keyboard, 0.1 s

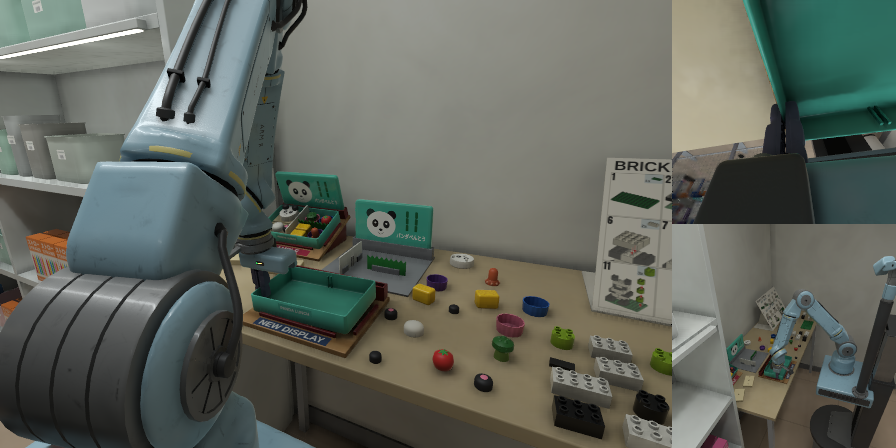R -151 327 633, 5 100 3, 88 -3 -47, 2. Base. Camera 367, -1 30 95, 100 3 0

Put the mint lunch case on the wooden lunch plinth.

> d1 f2 j1 x2
